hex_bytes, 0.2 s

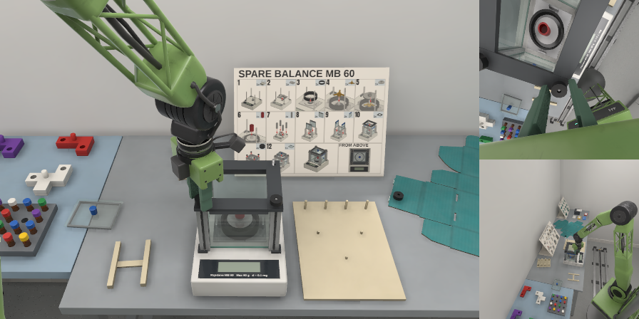R -86 611 606, 0 100 0, 57 0 -82, 33. Base. Camera 814, -1 64 77, 100 1 0

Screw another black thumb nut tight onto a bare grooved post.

8007FF8007F47F9708AE0800800800
